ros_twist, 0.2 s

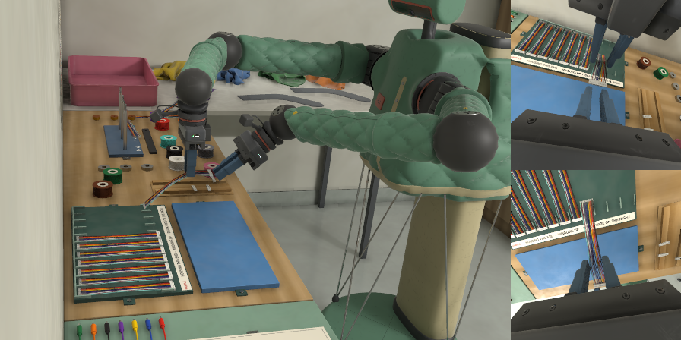R 796 250 948, -1 0 -100, 0 -100 0, 24. L 720 249 937, 77 -3 -64, 1 -100 5, 16. Base. Camera 1077 1688 1545, -28 -89 -37, -96 26 9

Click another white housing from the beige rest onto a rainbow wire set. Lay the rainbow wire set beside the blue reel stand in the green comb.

right_twist: {linear: {x: 0.121, y: 0.001, z: -0.026}, angular: {x: 0.00, y: 0.00, z: 0.00}}
right_gripper: {position: 0.001}
left_twist: {linear: {x: -0.044, y: 0.031, z: -0.013}, angular: {x: 0.03, y: 0.00, z: 0.00}}
left_gripper: {position: 0.022}
cmd_vel: {linear: {x: 0.000, y: 0.000}, angular: {z: 0.00}}
